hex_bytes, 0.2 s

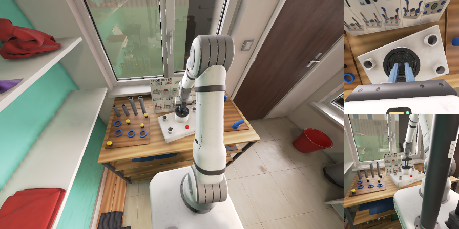R 76 623 596, -1 99 12, 100 0 8, 16. Base. Head -12 49. Camera 790, 0 75 66, 100 0 0

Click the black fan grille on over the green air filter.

7FE80583A800800800EEA800800800800800
